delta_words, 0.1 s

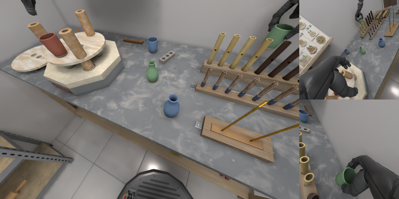R 443 203 408, -1 100 0, -14 0 99, 45, tips 15 13 124, 24 72 125, 6 73 125, -10 42 57, -22 42 51. L -284 57 253, 0 100 0, -77 0 -64, 68, tips 14 -5 124, 24 -88 126, 7 -89 126, -10 -40 66, -21 -39 59. Base. Camera 360, -5 83 56, 100 7 0

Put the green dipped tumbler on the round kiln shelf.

R left 41 up 42 near 1 ccw 2 close 15t502513499i499492499m500495499r500502499l500501499 L right 0 tipaway 0 open 1t500501500i500500500m500500500r500500500l500500500 B500500500
